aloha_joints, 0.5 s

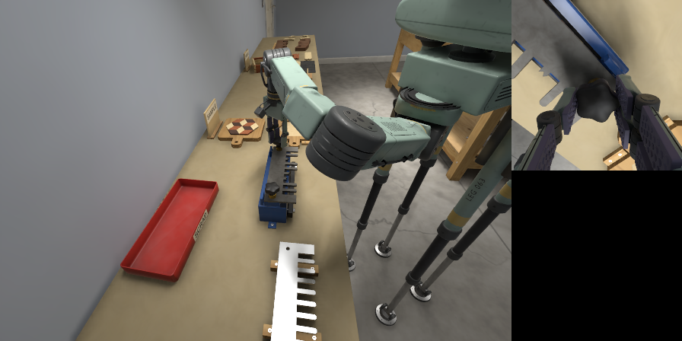R joints -23 110 73 122 64 93 -120, 498 -259 135, 0 0 -100, 29 -96 0, 36. Torso joints 618. Base. Camera 776 344 565, -22 -73 -65, -93 36 -8
[-0.394, 1.915, 1.279, 2.130, 1.123, 1.621, -2.092, 0.30, 0.618, 0.000, 0.000, 0.000]

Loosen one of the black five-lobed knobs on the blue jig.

[-0.413, 1.971, 1.305, 2.132, 1.093, 1.566, -2.776, 0.00, 0.619, 0.000, 0.000, 0.000]
